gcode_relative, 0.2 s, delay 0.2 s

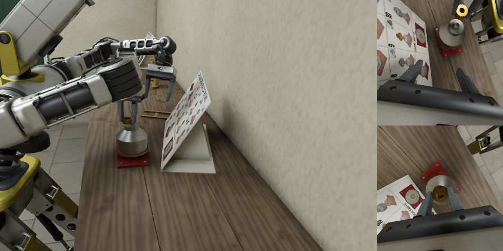R 298 136 162, 0 -1 -100, -96 28 0, 35. L 392 297 192, -16 -45 -88, -94 35 0, 83. Base. Camera 423 -793 561, 8 91 -41, 100 -6 6

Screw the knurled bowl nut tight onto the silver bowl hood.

T1 G91 G1 X0.6 Y2.5 Z-4.4 A0.0 B0.0 C0.0 S25.0
T2 G91 G1 X0.5 Y0.2 Z-1.0
